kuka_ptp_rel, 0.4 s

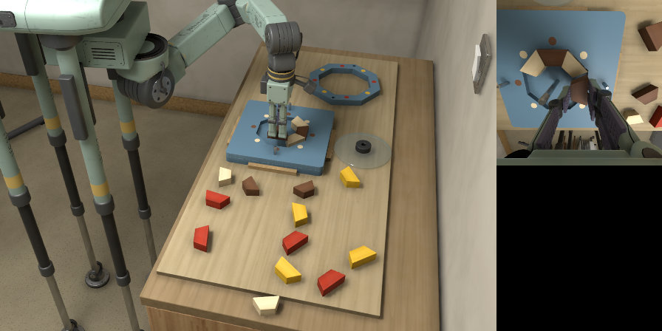R joints -60 103 68 127 66 99 -64, 572 -42 952, 0 0 -100, -13 -99 0, 29. Torso joints 615. Base. Camera 616 -1156 1771, -8 76 -65, 99 11 0

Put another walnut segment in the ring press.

PTP_REL {A1 -0.01, A2 -0.23, A3 0.41, A4 0.19, A5 0.41, A6 -0.23, A7 -0.01}
GRIP(20.8)
